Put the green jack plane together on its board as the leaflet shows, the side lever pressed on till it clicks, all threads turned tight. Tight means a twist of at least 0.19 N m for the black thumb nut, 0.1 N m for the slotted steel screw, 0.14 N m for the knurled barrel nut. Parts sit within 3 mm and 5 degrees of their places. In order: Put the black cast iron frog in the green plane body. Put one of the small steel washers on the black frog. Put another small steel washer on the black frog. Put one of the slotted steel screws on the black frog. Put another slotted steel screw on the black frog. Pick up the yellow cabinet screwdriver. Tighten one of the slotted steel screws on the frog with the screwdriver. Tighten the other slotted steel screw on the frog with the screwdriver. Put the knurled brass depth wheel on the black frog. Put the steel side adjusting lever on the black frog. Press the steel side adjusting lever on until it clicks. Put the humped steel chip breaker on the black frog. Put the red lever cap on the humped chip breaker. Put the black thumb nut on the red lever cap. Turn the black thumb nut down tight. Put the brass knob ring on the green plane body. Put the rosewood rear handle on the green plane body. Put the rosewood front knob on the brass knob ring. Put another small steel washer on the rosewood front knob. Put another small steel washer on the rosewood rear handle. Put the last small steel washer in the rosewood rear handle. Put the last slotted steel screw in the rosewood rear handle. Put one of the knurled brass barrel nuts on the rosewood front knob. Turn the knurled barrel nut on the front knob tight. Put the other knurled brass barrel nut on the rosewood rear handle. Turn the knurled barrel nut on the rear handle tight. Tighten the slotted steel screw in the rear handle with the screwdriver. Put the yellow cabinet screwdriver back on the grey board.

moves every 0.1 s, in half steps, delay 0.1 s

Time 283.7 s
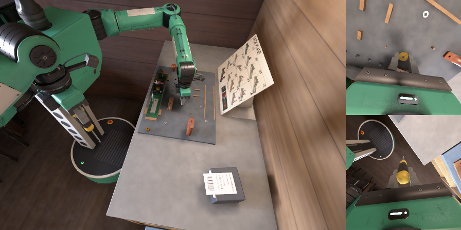C554 R437597317500600501579500438028e385575247 L520670400501600500512500401025e500595489

L481452529
L467470556
L455480582e468486579
L445484601
L439488609
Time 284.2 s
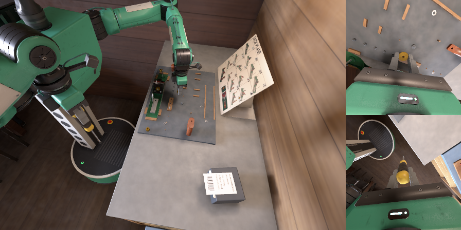C554 R437597317500600501579500438028e385575247 L512660414501600500512500401025e492591507

L438488613
L438488613
L439488611e414504604
L446490599e418506586
L454490578e428508568
